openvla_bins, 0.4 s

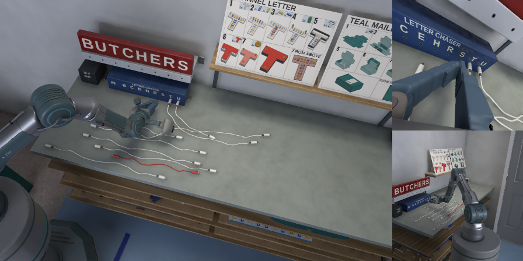R -197 -129 1519, 29 -49 82, 96 16 -24, 0. Base. Camera 1255, 7 -57 -82

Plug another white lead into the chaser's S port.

82 129 131 133 115 109 96 128 128 128
